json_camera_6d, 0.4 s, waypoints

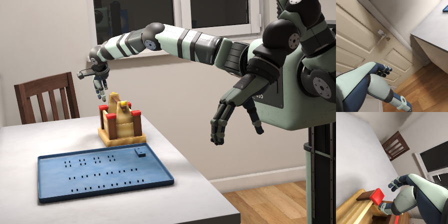R -251 -57 2152, 21 93 29, -29 -22 93, 42, tips 13 12 105, 20 67 105, 5 67 105, -9 34 55. L 135 42 1083, 7 97 22, 91 -15 39, 81, tips 13 10 103, 18 -89 104, 3 -89 105, -11 -90 102. Base. Camera 554, -7 -97 -22
{"right": {"position": [-0.251, -0.057, 2.152], "rotation": [-0.932, 0.283, -0.227, -0.293, -0.220, 0.930], "gripper": 0.042, "thumb": [0.013, 0.012, 0.105], "index": [0.020, 0.067, 0.105], "middle": [0.005, 0.067, 0.105], "ring": [-0.009, 0.034, 0.055]}, "left": {"position": [0.135, 0.042, 1.083], "rotation": [-0.411, -0.173, 0.895, 0.909, -0.151, 0.388], "gripper": 0.081, "thumb": [0.013, 0.010, 0.103], "index": [0.018, -0.089, 0.104], "middle": [0.003, -0.089, 0.105], "ring": [-0.011, -0.090, 0.102]}, "base": [0.000, 0.000, 0.000]}

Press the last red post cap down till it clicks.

{"right": {"position": [-0.219, -0.106, 2.112], "rotation": [-0.932, 0.284, -0.226, -0.293, -0.222, 0.930], "gripper": 0.042, "thumb": [0.013, 0.012, 0.105], "index": [0.020, 0.067, 0.105], "middle": [0.005, 0.066, 0.105], "ring": [-0.009, 0.034, 0.055]}, "left": {"position": [0.136, 0.042, 1.082], "rotation": [-0.411, -0.174, 0.895, 0.909, -0.151, 0.388], "gripper": 0.081, "thumb": [0.013, 0.010, 0.103], "index": [0.018, -0.089, 0.104], "middle": [0.003, -0.089, 0.105], "ring": [-0.011, -0.090, 0.102]}, "base": [0.000, 0.000, 0.000]}
